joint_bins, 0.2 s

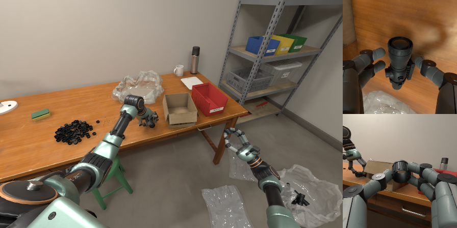R joints 35 -1 37 119 -73 -40, 667 -28 859, 42 84 36, 84 -50 19, 21, tips 0 -19 145, 12 20 147, -12 18 147. L joints 28 27 81 27 -85 -43, 639 417 782, 42 -1 -91, -71 62 -34, 47, tips 0 33 146, 12 -31 147, -12 -32 147. Torso joints 602. Head 25 40. Camera 131 37 1373, 69 32 -65, 42 -91 0

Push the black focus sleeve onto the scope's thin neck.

128 128 128 128 128 128 12 128 128 128 128 128 128 128 128 128 128 128 127 128 129 128 95 128 128 128 128 128 128 128 128 128 128 128 128
